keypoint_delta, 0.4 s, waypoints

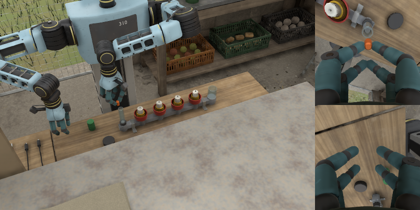R -405 893 783, 0 100 0, -11 0 99, 28, tips 19 -22 131, 19 22 131, -19 22 131, -19 -22 131. L -199 820 865, 0 100 0, -68 0 -73, 8, tips 19 13 130, 19 -11 130, -19 -6 130, -19 5 130. Base. Camera 1783, -2 70 71, 100 3 0

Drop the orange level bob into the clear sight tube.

R500500500500500495499500504t500500499i500500500m500501500r500500500 L507504494505500506494500495t500493497i500512495m500513494r500489494 B500500500
